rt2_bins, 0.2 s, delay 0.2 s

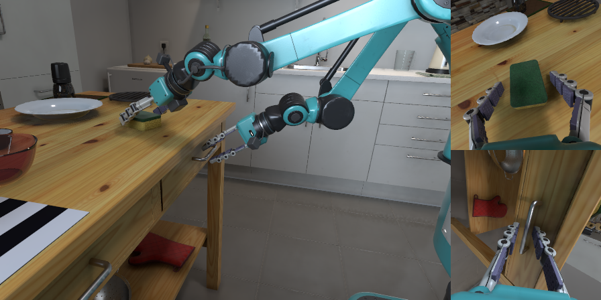R 739 -53 49, 83 0 -56, 56 0 83, 31. L 909 31 157, 76 -27 -59, -34 -94 0, 99. Camera 516 706 348, 22 -91 -35, -97 -25 3

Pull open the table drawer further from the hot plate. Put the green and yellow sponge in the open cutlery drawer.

0 128 128 128 128 128 128 255 128 129 128 128 128 128 125
